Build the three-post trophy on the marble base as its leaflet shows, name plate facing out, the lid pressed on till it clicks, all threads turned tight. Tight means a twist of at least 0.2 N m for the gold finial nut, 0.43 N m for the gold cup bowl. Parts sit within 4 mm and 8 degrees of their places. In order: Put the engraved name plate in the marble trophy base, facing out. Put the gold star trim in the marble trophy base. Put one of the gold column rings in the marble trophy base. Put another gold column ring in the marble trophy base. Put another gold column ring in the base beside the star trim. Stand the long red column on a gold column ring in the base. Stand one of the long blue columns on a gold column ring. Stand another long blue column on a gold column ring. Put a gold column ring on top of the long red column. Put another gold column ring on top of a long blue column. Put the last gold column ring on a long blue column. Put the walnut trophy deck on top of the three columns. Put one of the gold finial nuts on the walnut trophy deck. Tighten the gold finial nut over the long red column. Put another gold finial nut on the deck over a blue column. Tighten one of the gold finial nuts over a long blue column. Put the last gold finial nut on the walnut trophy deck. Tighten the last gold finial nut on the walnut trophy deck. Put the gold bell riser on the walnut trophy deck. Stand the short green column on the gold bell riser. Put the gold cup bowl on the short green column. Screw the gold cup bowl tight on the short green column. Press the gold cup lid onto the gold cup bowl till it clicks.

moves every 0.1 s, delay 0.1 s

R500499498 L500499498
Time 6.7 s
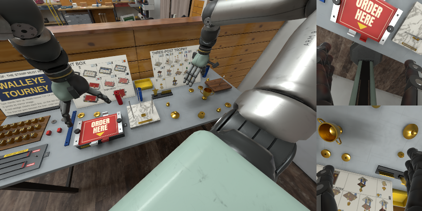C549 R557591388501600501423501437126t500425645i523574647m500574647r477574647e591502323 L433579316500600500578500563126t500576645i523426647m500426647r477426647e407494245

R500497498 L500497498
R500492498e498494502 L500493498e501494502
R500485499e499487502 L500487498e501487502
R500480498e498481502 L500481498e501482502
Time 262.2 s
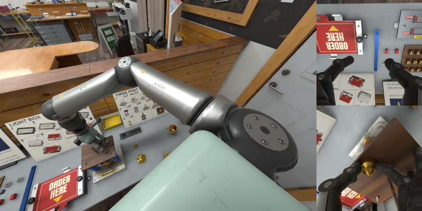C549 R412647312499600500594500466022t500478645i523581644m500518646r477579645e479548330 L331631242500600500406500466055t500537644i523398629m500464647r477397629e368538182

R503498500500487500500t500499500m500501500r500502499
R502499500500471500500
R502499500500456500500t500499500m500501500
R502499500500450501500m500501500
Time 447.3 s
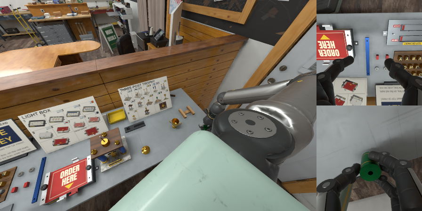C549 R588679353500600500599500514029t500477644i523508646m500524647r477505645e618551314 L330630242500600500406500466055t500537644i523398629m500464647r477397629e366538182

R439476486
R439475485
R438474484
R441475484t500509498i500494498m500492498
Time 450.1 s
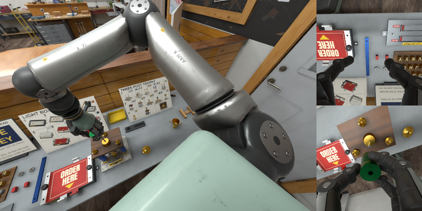C549 R426613308500600500599500514029t500477645i523507647m500524647r477506645e492516333 L331631242500600500406500466055t500537644i523398629m500464647r477397629e368538182

hold
hold
R503499499
hold
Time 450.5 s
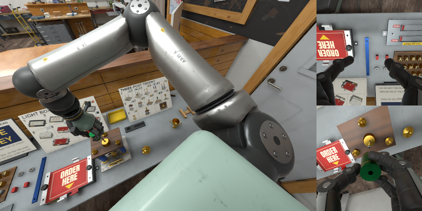C549 R426613308500600500599500514029t500477645i523507647m500524647r477506645e492516333 L331631242500600500406500466055t500537645i523398629m500464647r477397629e368538181

R503499500
hold
hold
hold
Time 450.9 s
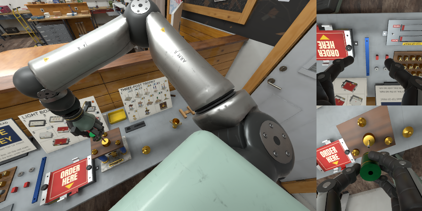C549 R426613308500600500599500514029t500477645i523507647m500524647r477506645e492516333 L331631242500600500406500466055t500537644i523398629m500464647r477397629e368538181

R500504506501500499500
R499509512501500498500
R499511511i500496498m500491497r500501501
R500510506
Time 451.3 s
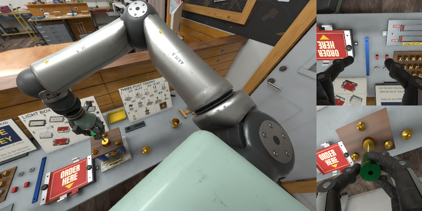C549 R425616312502600501599498514029t500477645i523507647m500524647r477506646e490518333 L331631242500600500406500466055t500537644i523398629m500464647r477397629e368538182

R501505503501500500500
R502501500
hold
hold
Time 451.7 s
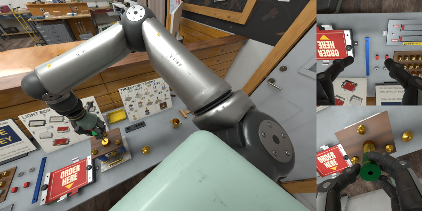C549 R425618312502600501599498514029t500477645i523507646m500524646r477506646e490519332 L331631242500600500406500466055t500537644i523398629m500464647r477397629e368538181

hold
R502500501499500500500
R502501502497500500500
R502502501
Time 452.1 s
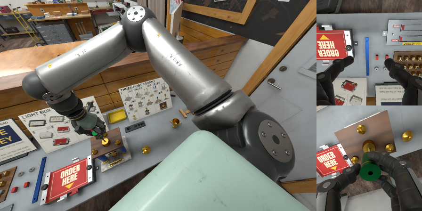C549 R425618313502600499599498514029t500477645i523507646m500524646r477506646e490520333 L331631242500600500406500466055t500537644i523398629m500464647r477397629e368538182

R502503500
R502504499
R502504499
R502504499
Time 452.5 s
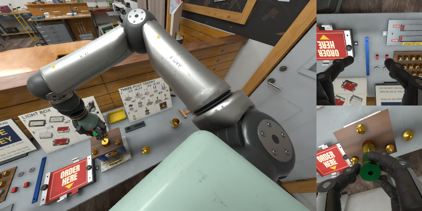C549 R425620312502600499599498514029t500477645i523507646m500524646r477506646e490521333 L331631242500600500406500466055t500537645i523398629m500464647r477397629e368538181

R501503500
R501503500
R502504500
R502504500
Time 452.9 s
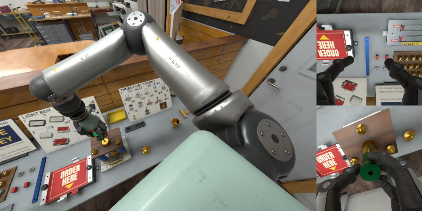C549 R425622312502600499599498514029t500477645i523507646m500524646r477506646e490522334 L331631242500600500406500466055t500537644i523398629m500464647r477397629e368538181

R502503500
R502502500
hold
hold
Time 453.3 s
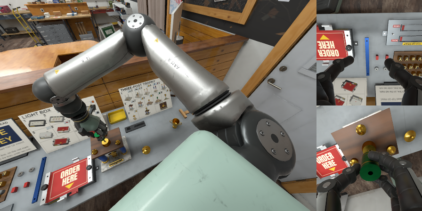C549 R425623313502600499599498514029t500477645i523507646m500524646r477506646e489523334 L331631242500600500406500466055t500537645i523398629m500464647r477397629e368538181

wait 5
R502510500
R502521500
R502525500
R502522500
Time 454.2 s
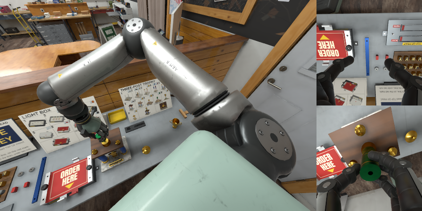C549 R425630313502600499599498514029t500477645i523507646m500524646r477506646e488528334 L331631242500600500406500466055t500537644i523398629m500464647r477397629e368538181

R502512499
R502503499
hold
hold
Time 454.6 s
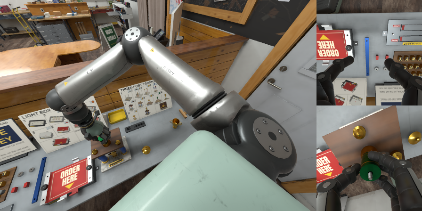C549 R425635313502600499599498514029t500477645i523507646m500524646r477506646e487530334 L331631242500600500406500466055t500537644i523398629m500464647r477397629e368538181

Rt500506498i500498499m500493498
Rt500502500i500499500m500498500
Rt500499500i500501500m500501500
Rr500501500
Rt500499500i500501500m500501500r500502500
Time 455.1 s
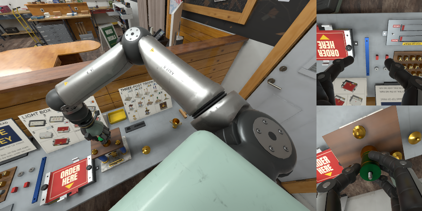C549 R425634313502600499599498514032t500476645i523508647m500526647r477506646e487530335 L331631242500600500406500466055t500537645i523398629m500464647r477397629e368538181

Rt500499500i500501500
Rt500497500i500503500m500503500r500504500
Rt500493500i500510500m500507500r500511501
Rt500490500i500516499m500510500r500520500
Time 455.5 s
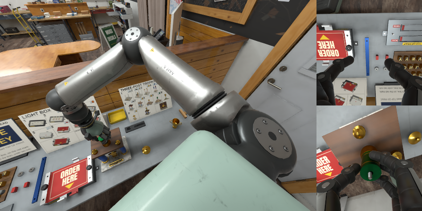C549 R425634313502600499599498514038t500473645i523511647m500529647r477510646e487530335 L331631242500600500406500466055t500537644i523398629m500464647r477397629e368538181

Rt500488500i500524499m500511500r500526499
Rt500488500i500521500m500512500r500521500
Rt500487500i500517500m500512500r500516500
Rt500487500i500513501m500512500r500512501
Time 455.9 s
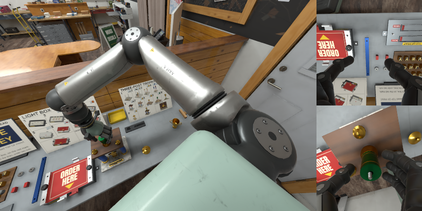C549 R425634313502600499599498514060t500462645i523533646m500540647r477534646e487530335 L331631242500600500406500466055t500537645i523398629m500464647r477397629e368538181

Rt500487500i500511501m500512500r500511501
Rt500488500i500511500m500511500r500511500
Rt500492500m500507500
Rt500496500m500502500
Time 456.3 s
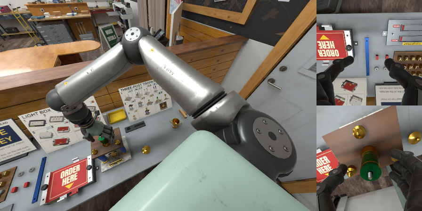C549 R425634313502600499599498514090t500448645i523548647m500555647r477548647e487530335 L331631242500600500406500466055t500537645i523398629m500464647r477397629e368538181

Rt500500499
Rt500502500m500498500
Rm500497500
Rt500501500m500497500
Rm500497500
R502497500m500497500
R501487500
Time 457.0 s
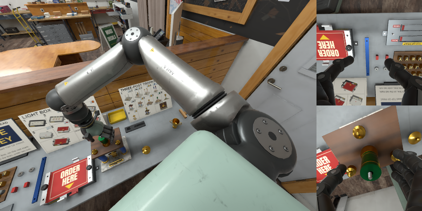C549 R425634313502600499599498514085t500449645i523549646m500551647r477549646e487530335 L331631242500600500406500466055t500537644i523398629m500464647r477397629e368538181

R502477500
R506476503500503501500
R511481507500507500500
R523486515500512500500
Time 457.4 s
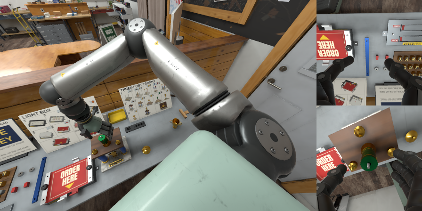C549 R427626314501600499599499511084t500449645i523549646m500550647r477549646e490525335 L331631242500600500406500466055t500537645i523398629m500464647r477397629e368538182

R536491523500519500500e533493521
R548497530500526500500
R555502533500532500500
R557507533500536500500
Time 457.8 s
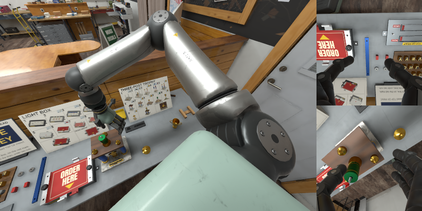C549 R443623324500600499598499479084t500449645i523549646m500550647r477549646e505523344 L331631242501600500406501466055t500537645i523398629m500464647r477397629e368538181

R557511533501539499500
R556514530501540499500e553513517
R556515529500540499500e555515513
R556517528500540499500e555517509
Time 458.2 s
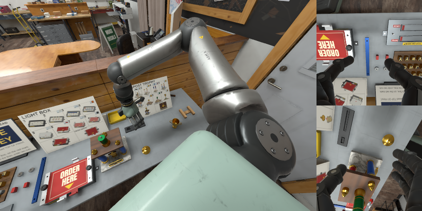C549 R470629339500600499563499422084t500449645i523549646m500550647r477549646e536530356 L331631242500600500406500466055t500537644i523398629m500464647r477397629e367538181

R556520528501540499500e554518505
R556522527501539499500e554519501
R556524525501537499500e554520497
R556526524501534500500e551520492
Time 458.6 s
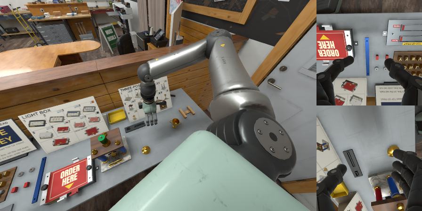C549 R494639351500600500508500400084t500449645i523549646m500550647r477549646e561539356 L331631242500600500406500466055t500537645i523398629m500464647r477397629e367538181

R556528522500530499500
R555529520500522499500
R553531518501514500500
R551533515501507500500e539522483
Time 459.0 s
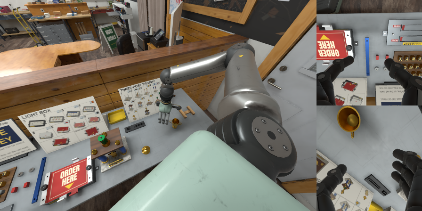C549 R517653360500600499473499404084t500449645i523549646m500550647r477549646e582548350 L331631242500600500406500466055t500537644i523398629m500464647r477397629e367538181

R549533512e533523482 Le499500504
R539527509
R526520505
R512510501
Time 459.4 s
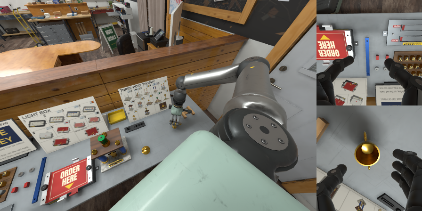C549 R533665364500600500471500404084t500449645i523549646m500550647r477549646e591554344 L330631242500600500406500466055t500537644i523398629m500464647r477397629e366538181

hold
R500499499
hold
hold
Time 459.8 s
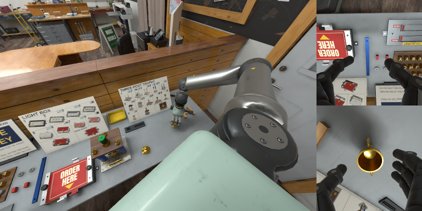C549 R535666364500600500471500404084t500449645i523549646m500550647r477549646e593555343 L331631242500600500406500466055t500537644i523398629m500464647r477397629e367538181

hold
R500499499
R499499499
hold
hold
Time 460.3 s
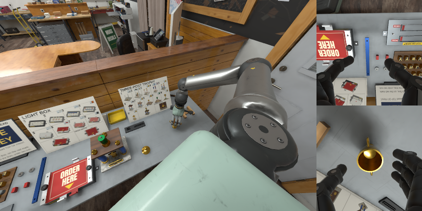C549 R535666364500600500471500404084t500449645i523549646m500550647r477549646e593555343 L330631242500600500406500466055t500537644i523398629m500464647r477397629e367538181

hold
R499509498500499500500t500503500i500496500m500497500r500496500
R498518498500497500500t500504500i500495500m500496500r500495500
R499521499i500495500m500496500r500495500
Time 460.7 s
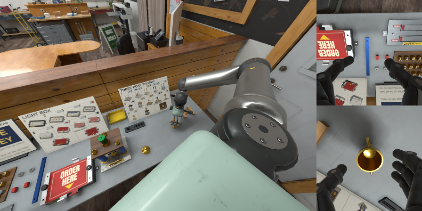C549 R534669364500600500473500404082t500450645i523548646m500549647r477548646e591556345 L330631242500600500406500466055t500537644i523398629m500464647r477397629e367538182

R499519499t500503500i500495500m500496500r500495500
R500512499i500495500m500496500r500495500e497506502
Rt500502500i500495500m500496500r500495500e500504500
Rt500503500i500495500m500495500r500495500
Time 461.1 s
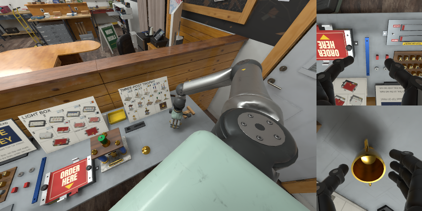C549 R534676364500600500474500403075t500452645i523543646m500545647r477543646e589558345 L331631242500600500406500466055t500537644i523398629m500464647r477397629e367538181

Rt500504500i500495500m500495500r500495500
R501499499t500504500i500495500m500495500r500495500
Rt500505500i500495500m500495500r500495500
Rt500505500i500495500m500495500r500495500
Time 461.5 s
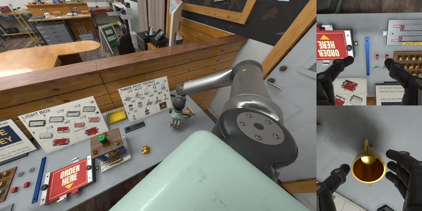C549 R534675364500600500474500403066t500456645i523536646m500539647r477537646e589558345 L330631242500600500406500466055t500537645i523398629m500464647r477397629e367538181

Rt500505500i500495500m500495500r500495500
Rt500505500i500495500m500495500r500495500
Rt500505500i500495500m500495500r500495500
Rt500505500i500495500m500495500r500495500
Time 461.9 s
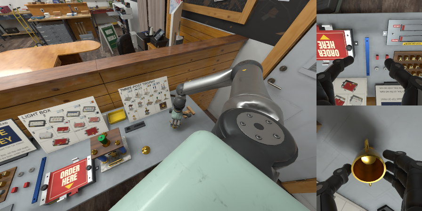C549 R534675364500600500474500403056t500461645i523531647m500534647r477531647e589558345 L331631242500600500406500466055t500537645i523398629m500464647r477397629e367538181

Rt500500499i500495500m500500499r500495500
Rt500499500i500495500r500495500
Ri500495500r500495500
Ri500501500r500495500
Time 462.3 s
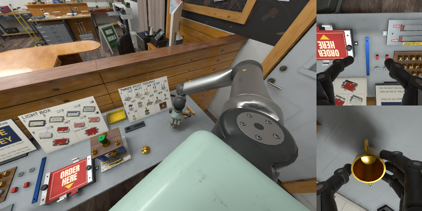C549 R534675364500600500474500403055t500461645i523527647m500534647r477526647e589558345 L331631242500600500406500466055t500537644i523398629m500464647r477397629e367538181

Ri500501500r500495500
Rr500499500
Rt500506499i500496499m500498500r500498499
Rt500513498i500493499m500495500r500496499
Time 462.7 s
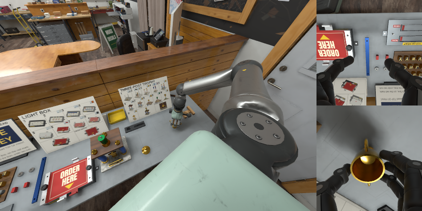C549 R534675364500600500474500403056t500460645i523527647m500534646r477522647e589558345 L331631242500600500406500466055t500537644i523398629m500464647r477397629e367538181

Rt500517497i500491498m500492499r500493498
hold
Rt500516497i500489498m500491499r500491498
hold
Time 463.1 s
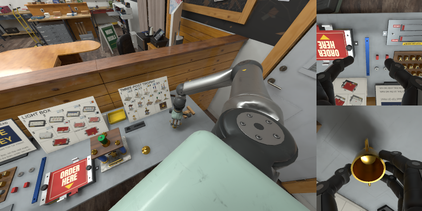C549 R534675364500600500474500403052t500463645i523525647m500533646r477522646e589558345 L331631242500600500406500466055t500537645i523398629m500464647r477397629e367538181

hold
R500492499
R499484499500499500500
R494477495500495500500
R487473489500490500500
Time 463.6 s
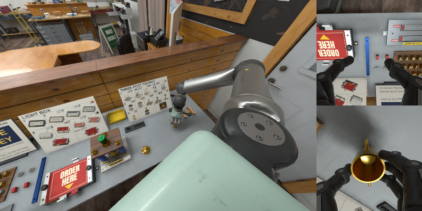C549 R533670363500600500477500403052t500463645i523525647m500532647r477521647e591557344 L330631242500600500406500466055t500537644i523398629m500464647r477397629e367538181

R475464483500483500500
R466457478500477500500
R460455475500473500500
R458457474500471500500
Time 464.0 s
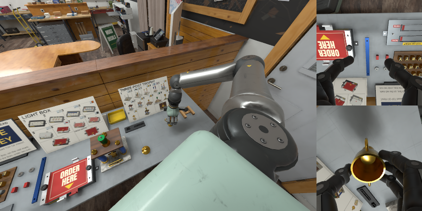C549 R521655356500600500504500400052t500463645i523525647m500532647r477521647e588554346 L330630242500600500406500466055t500537644i523398629m500464647r477397629e367538181

R456459473499468500500e460477519
R454461473499466500500e449467518
R453463473500465500500e444460514
R453465472500465500500e440456507
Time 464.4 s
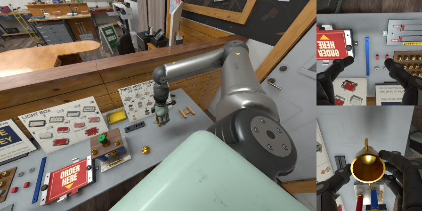C549 R499635343500600500557500418052t500463645i523525647m500532647r477521647e566539355 L331630242500600500406500466055t500537644i523398629m500464647r477397629e367538181

R450466471500464500500e440459503
R449468471500463500500e440468498
R449470471499463500500e443475494
R448472471499463500500e443478490
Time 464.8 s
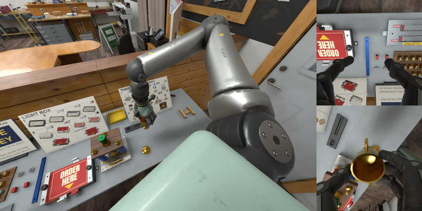C549 R476621331500600501592500462052t500463645i523525647m500532647r477521647e540524354 L331631242500600500406500466055t500537645i523398629m500464647r477397629e367538181

R448475471499465501500e445479485
R448476471499467501500
R446477470500467501500
R447479470500469501500
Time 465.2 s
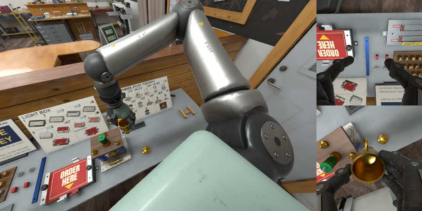C549 R453611319500600501599499513052t500463645i523525647m500532647r477521647e516515346 L331631242500600500406500466055t500537644i523398629m500464647r477397629e367538181

R446481471500472501500
R450484474500476501500
R460488478500482501500e464492470
R473492485500488501500
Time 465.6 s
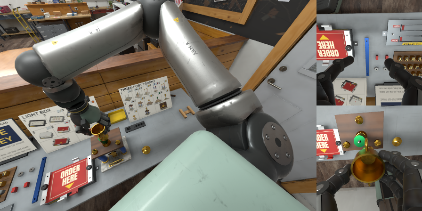C549 R432604308500600501589499546052t500463645i523525647m500532647r477521647e500512336 L331631242500600500406500466055t500537645i523398629m500464647r477397629e368538181

R487496493500494501500
hold
hold
hold
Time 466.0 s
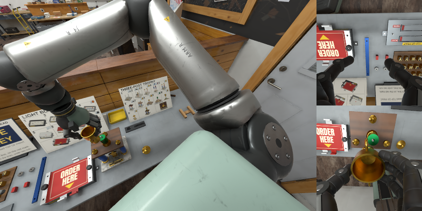C549 R426603306500600501585500553052t500463645i523525647m500532647r477521647e494510330 L331630242500600500406500466055t500537644i523398629m500464647r477397629e368538182

hold
hold
R501503509501499500500
R501507517502498500500
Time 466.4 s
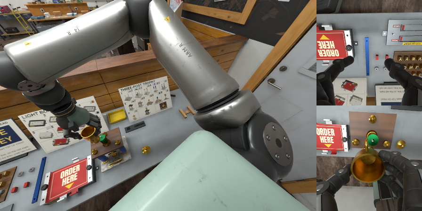C549 R426603306500600501585500553052t500463645i523525647m500532647r477521647e494510330 L331631242500600500406500466055t500537645i523398629m500464647r477397629e368538181

R502509516
R502509510501499500500
R502506505
hold
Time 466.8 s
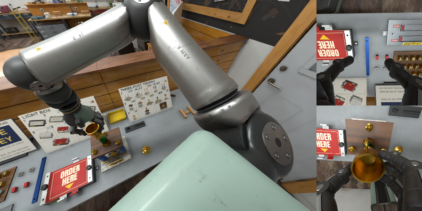C549 R426607312500600503584498554052t500463645i523525647m500532647r477521647e493512331 L331631242500600500406500466055t500537644i523398629m500464647r477397629e368538181

hold
hold
hold
R502499500
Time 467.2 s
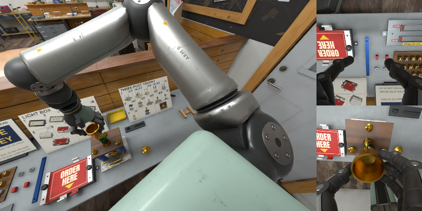C549 R426608312500600503584498555052t500463645i523525647m500532647r477521647e493512331 L331631242500600500406500466055t500537644i523398629m500464647r477397629e368538181

hold
R503499500
R503499500
hold
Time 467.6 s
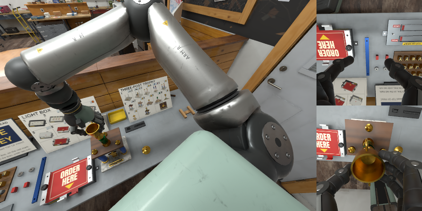C549 R426608312500600503584498555052t500463645i523525647m500532647r477521647e493512331 L331631242500600500406500466055t500537644i523398629m500464647r477397629e368538181

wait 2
R501500500
R501501500
R502503500
R502504500
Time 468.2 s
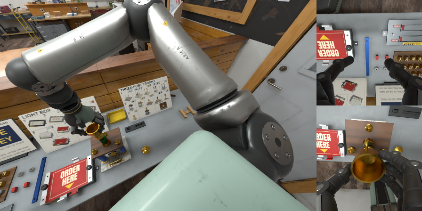C549 R426608312500600503584498555052t500463645i523525647m500532647r477521647e493512331 L331631242500600500406500466055t500537645i523398629m500464647r477397629e368538181

R502505500
R502505500
R502504499
R502504499
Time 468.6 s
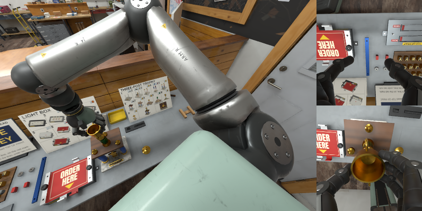C549 R426611312500600503584498555052t500463645i523525647m500532647r477521647e493514332 L331631242500600500406500466055t500537645i523398629m500464647r477397629e368538181

R502499500
hold
hold
hold
